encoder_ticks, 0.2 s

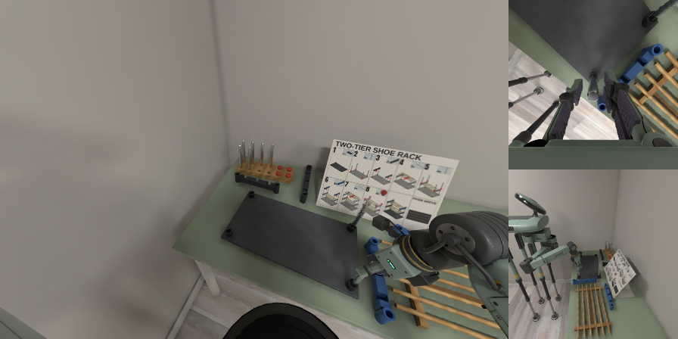R joints 110 90 -72 136 -75 91 -13, 500 -188 156, 16 14 -98, 65 -76 0, 36. Torso joints 604. Base. Camera 236 29 624, 72 26 -64, 34 -94 0
3300,3067,1225,3592,1199,3081,1898,36,604,0,0,2048

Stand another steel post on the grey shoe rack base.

3295,3082,1255,3582,1229,3092,1901,36,604,0,0,2048
